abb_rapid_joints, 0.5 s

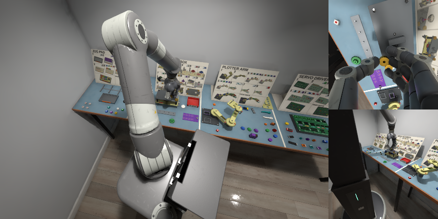R joints 43 36 -37 113 22 46 -21, 198 -485 148, 0 -4 -100, -4 -100 4, 20, tips 0 -20 175, 30 15 176, 0 23 179, -30 14 176. Torso joints 867. Base. Head -64 56. Camera -28 92 874, 25 -50 -83, -90 -44 0
MoveAbsJ [43.1,36.1,-37.4,113.3,21.6,45.7,-20.6], vmax, fine, tool0;
g_MoveTo 20.0;
Set_thumb [0.0,-20.4,175.3];
Set_index [30.3,14.8,176.3];
Set_middle [0.0,22.9,178.7];
Set_ring [-30.3,14.5,176.4];
Set_torso [867.2];
Set_base [0.0,0.0,0.0];
Set_head [-64.0,55.9];

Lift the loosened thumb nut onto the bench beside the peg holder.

MoveAbsJ [22.4,41.8,-50.3,125.6,41.5,43.6,32.5], vmax, fine, tool0;
g_MoveTo 4.9;
Set_thumb [0.0,-13.5,173.0];
Set_index [30.3,14.5,176.1];
Set_middle [0.0,12.8,175.7];
Set_ring [-30.3,14.2,176.3];
Set_base [0.1,-0.1,0.0];
